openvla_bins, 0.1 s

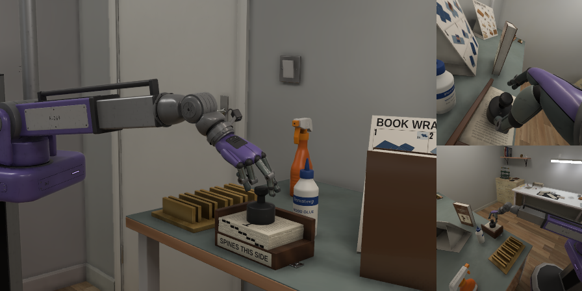R 94 94 1322, 30 92 26, 60 2 -80, 76, tips 15 3 122, 24 93 122, 6 93 123, -8 31 78, -18 33 70. Base. Camera 487, 1 -98 -19

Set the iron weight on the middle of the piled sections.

124 114 122 128 128 128 207 128 128 128 128 128 128 128 128 128 128 128 128 128 128 128 128 128 128
